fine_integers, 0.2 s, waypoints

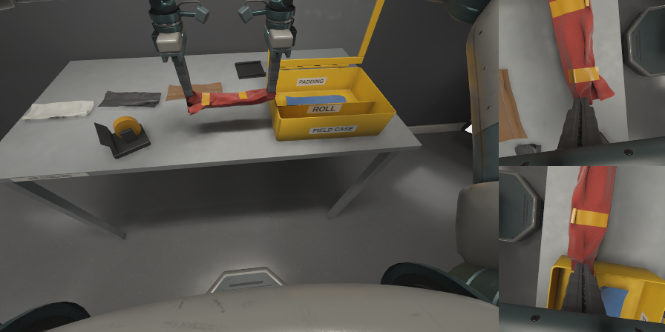R 672 -132 1034, 0 0 -100, 100 0 0, 2. L 676 127 1034, 0 0 -100, -100 0 0, 2. Base. Head -6 54. Camera 129 -8 1385, 58 -6 -82, -10 -100 0
67220,-13212,103416,-22141,-22245,-28,209,67632,12694,103438,22225,-22146,-16,204,0,0,0,-989,9494

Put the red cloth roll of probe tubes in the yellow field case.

67140,-13226,103442,-22196,-22232,-99,0,67597,12710,103485,22269,-22194,58,60,-1,-876,0,-1027,9472
